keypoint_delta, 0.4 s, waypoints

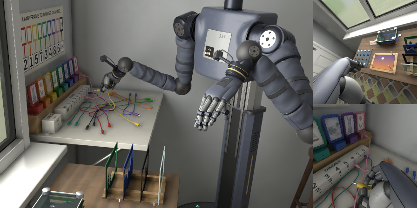R -255 555 1688, -47 87 -12, -22 1 97, 0, tips 18 35 106, 18 57 108, 7 45 62, -10 43 56, -22 42 51. L 184 385 953, 0 100 0, 79 0 61, 96, tips 15 12 123, 21 -106 124, 4 -106 125, -13 -107 122, -28 -104 102. Base. Camera 646, 2 34 94, 100 -5 0

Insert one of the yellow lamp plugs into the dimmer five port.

R458549527493500541505500533t500506497i501494497m500500500r500499500l500500500 L500500500 B500500500
